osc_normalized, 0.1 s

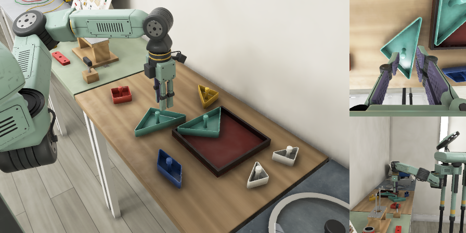R 629 -38 99, 1 0 -100, -27 -96 0, 32. Base. Camera 79 -567 635, 59 52 -62, 65 -76 -1

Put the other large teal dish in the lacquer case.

[-0.013, 0.025, -0.035, 0.000, 0.000, 0.000, 0.46, 0.000, 0.000, 0.000]
